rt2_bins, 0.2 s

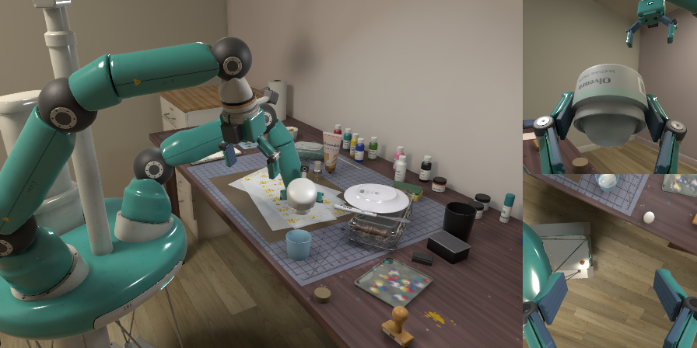R 458 121 1111, 0 25 -97, 100 0 0, 95. L 454 337 958, 42 -76 50, -88 -47 3, 74. Camera 910 -496 1443, -52 75 -41, 82 57 -1

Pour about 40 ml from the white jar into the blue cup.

0 128 128 128 128 128 128 4 124 125 127 140 107 127 83
